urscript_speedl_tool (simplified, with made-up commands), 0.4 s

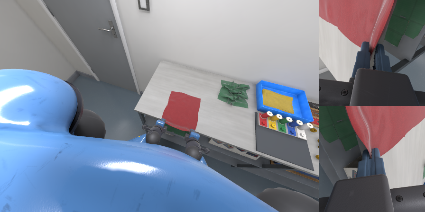R 220 724 193, 26 69 67, 25 -72 65, 2. L 25 724 266, 26 69 67, -25 72 -65, 11. Base. Camera 1564, 0 88 47, 100 0 0

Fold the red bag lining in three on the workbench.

right: speedl(in_tool([-0.001, -0.006, -0.002, 0.00, 0.00, 0.00]), a=5)
right: rq_move(255)
left: speedl(in_tool([0.001, 0.005, -0.003, 0.00, 0.00, 0.00]), a=5)
left: rq_move(255)
set_base([0.000, 0.000, 0.000])
